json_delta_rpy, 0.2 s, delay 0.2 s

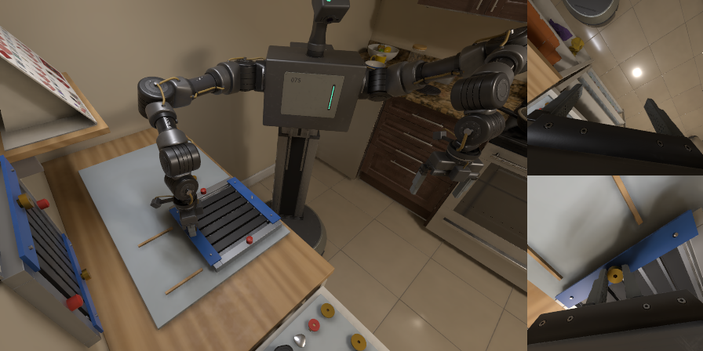R 572 -368 911, 0 0 -100, -92 -40 0, 25. L 517 345 1119, 0 0 -100, 0 100 0, 110. Base. Camera 1080 -121 1621, -75 -3 -66, -8 100 4

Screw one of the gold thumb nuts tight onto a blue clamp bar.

{"right": {"position": {"x": 0.6, "y": -0.5, "z": -0.1}, "rotation": {"roll": -0.1, "pitch": 0.0, "yaw": -24.0}, "grip": 0.18}}
